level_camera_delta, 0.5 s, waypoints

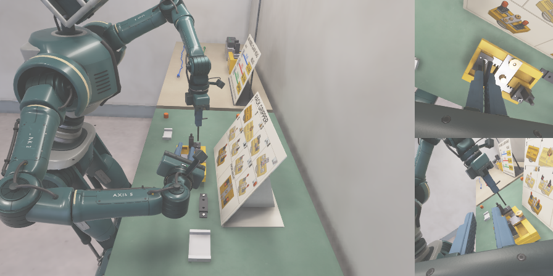R -39 472 696, 5 3 100, 93 37 -6, 24. L -9 525 954, 1 100 2, 28 1 -96, 4. Base. Camera 705, 2 53 85, 100 -5 0

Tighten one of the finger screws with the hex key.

R500500500 L500501501499399498496
